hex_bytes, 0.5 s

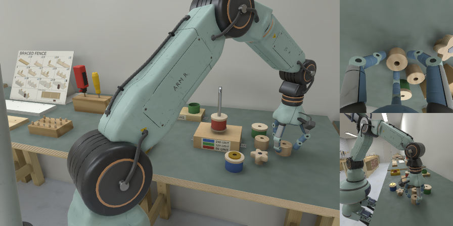R 367 425 677, 0 100 0, -94 0 34, 55, tips 0 -35 147, 31 18 147, -31 18 147. Base. Camera 458, -2 40 92, 100 5 0

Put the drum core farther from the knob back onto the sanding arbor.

80180881C800800800CDA80086E7DA7767AB7C387A7AA7D0800800800
